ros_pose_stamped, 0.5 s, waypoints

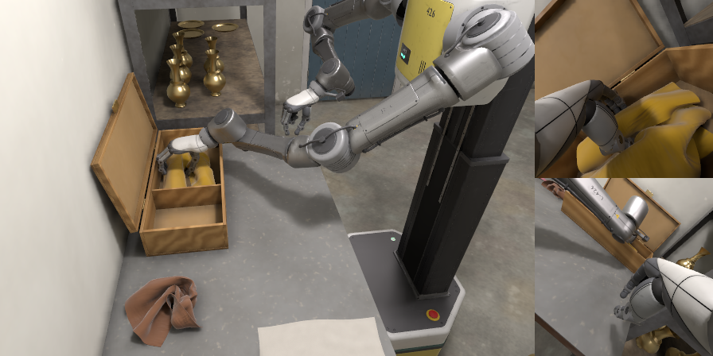R 409 -179 73, 17 3 -98, 97 17 18, 8, tips 16 33 134, 16 68 136, 7 47 80, -11 43 71. L 794 -62 35, 34 0 -94, -94 0 -34, 55, tips 13 -16 133, 25 -87 135, 6 -88 134, -11 -88 131. Base. Camera 629 924 742, -9 -78 -61, -99 12 0
right_pose: {position: {x: 0.4090, y: -0.1788, z: 0.0725}, orientation: {x: 0.639, y: 0.764, z: 0.069, w: 0.056}}
right_gripper: {position: 0.0079}
right_thumb: {thumb_x: 0.0157, thumb_y: 0.0334, thumb_z: 0.1341}
right_index: {index_x: 0.0164, index_y: 0.0679, index_z: 0.1357}
right_middle: {middle_x: 0.0070, middle_y: 0.0471, middle_z: 0.0799}
right_ring: {ring_x: -0.0108, ring_y: 0.0433, ring_z: 0.0714}
left_pose: {position: {x: 0.7945, y: -0.0618, z: 0.0353}, orientation: {x: -0.696, y: 0.697, z: -0.122, w: 0.122}}
left_gripper: {position: 0.0548}
left_thumb: {thumb_x: 0.0130, thumb_y: -0.0162, thumb_z: 0.1334}
left_index: {index_x: 0.0247, index_y: -0.0867, index_z: 0.1352}
left_middle: {middle_x: 0.0062, middle_y: -0.0876, middle_z: 0.1345}
left_ring: {ring_x: -0.0114, ring_y: -0.0876, ring_z: 0.1311}
base: {forward: 0.0000, left: 0.0000, turn_left: 0.000}

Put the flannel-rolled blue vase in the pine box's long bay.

right_pose: {position: {x: 0.4094, y: -0.1790, z: 0.0724}, orientation: {x: 0.639, y: 0.764, z: 0.069, w: 0.056}}
right_gripper: {position: 0.0078}
right_thumb: {thumb_x: 0.0157, thumb_y: 0.0329, thumb_z: 0.1340}
right_index: {index_x: 0.0161, index_y: 0.0678, index_z: 0.1356}
right_middle: {middle_x: 0.0069, middle_y: 0.0472, middle_z: 0.0801}
left_pose: {position: {x: 0.7848, y: -0.0625, z: 0.0644}, orientation: {x: -0.696, y: 0.697, z: -0.122, w: 0.122}}
left_gripper: {position: 0.0621}
left_thumb: {thumb_x: 0.0122, thumb_y: -0.0126, thumb_z: 0.1344}
left_index: {index_x: 0.0247, index_y: -0.0872, index_z: 0.1354}
left_middle: {middle_x: 0.0071, middle_y: -0.0936, middle_z: 0.1358}
left_ring: {ring_x: -0.0114, ring_y: -0.0877, ring_z: 0.1310}
base: {forward: 0.0001, left: 0.0000, turn_left: 0.000}
